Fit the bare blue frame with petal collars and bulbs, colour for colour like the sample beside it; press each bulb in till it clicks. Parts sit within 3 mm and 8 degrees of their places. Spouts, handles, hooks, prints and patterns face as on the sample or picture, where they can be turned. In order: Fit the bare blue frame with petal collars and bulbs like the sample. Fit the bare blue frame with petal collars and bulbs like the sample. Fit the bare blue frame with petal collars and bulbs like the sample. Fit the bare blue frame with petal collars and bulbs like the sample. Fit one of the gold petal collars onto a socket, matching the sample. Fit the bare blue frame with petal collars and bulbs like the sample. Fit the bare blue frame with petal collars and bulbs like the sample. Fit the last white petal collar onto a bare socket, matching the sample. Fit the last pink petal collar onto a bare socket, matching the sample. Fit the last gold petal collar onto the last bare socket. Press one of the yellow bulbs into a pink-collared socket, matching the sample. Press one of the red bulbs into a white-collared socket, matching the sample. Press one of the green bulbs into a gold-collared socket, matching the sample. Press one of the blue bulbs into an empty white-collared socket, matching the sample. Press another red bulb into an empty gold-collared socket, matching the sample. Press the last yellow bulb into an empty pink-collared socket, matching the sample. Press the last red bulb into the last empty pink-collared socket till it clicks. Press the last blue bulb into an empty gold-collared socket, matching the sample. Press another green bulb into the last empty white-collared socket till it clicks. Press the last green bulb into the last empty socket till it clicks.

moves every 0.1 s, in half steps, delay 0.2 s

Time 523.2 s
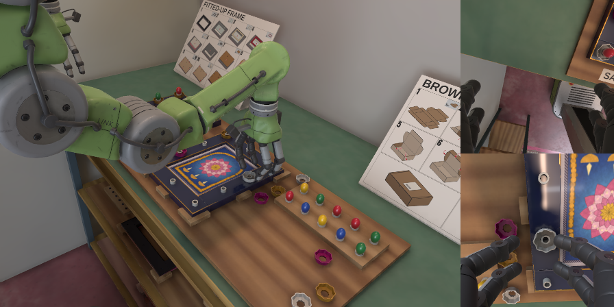C534 R525629424500600500441500581038t518473647i518527646m482527647r482473647e471574370 L379605508500600500580500439126t518574647i518426647m482426647r482574647e377563433

R609502523502510498500
R595508520502508498500
R576516516502506498500
R547520509502504498500
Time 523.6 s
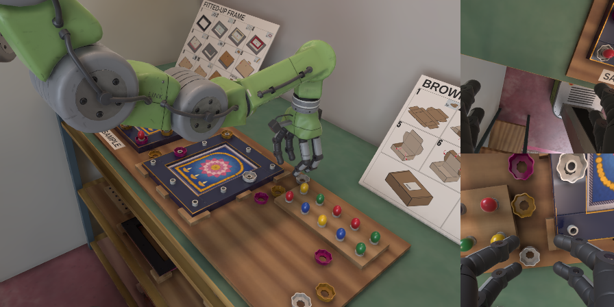C534 R547630430499600500447500585038t518473647i518527646m482527647r482473647e488565380 L379605508500600500580500439126t518574647i518426647m482426647r482574647e377563433

R523520506
R506514501
hold
hold
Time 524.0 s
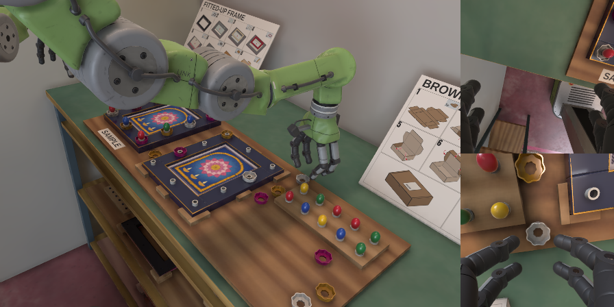C534 R554634431500600500448500586038t518473647i518527646m482527647r482473647e494561384 L379605508500600500580500439126t518574647i518426647m482426647r482574647e377563433

R498498498500502500500
hold
hold
hold
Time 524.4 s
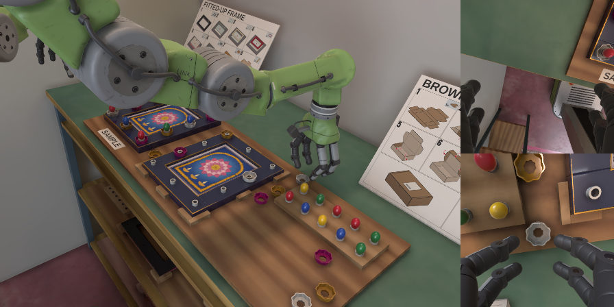C534 R554634431500600500449500586038t518473647i518527646m482527647r482473647e494561384 L379605508500600500580500439126t518574647i518426647m482426647r482574647e377563433

hold
R500510496500508500500
R500522496500516500500
R498524496500518500500
R500520496500514498500
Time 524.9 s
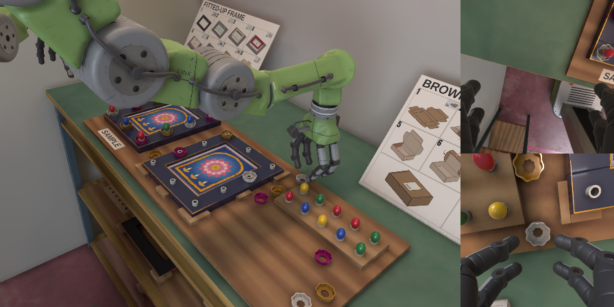C534 R554636431500600500452500588038t518473647i518527646m482527647r482473647e495561384 L379605508500600500580500439126t518574647i518426647m482426647r482574647e377563433

R500514496
R498508496
hold
hold
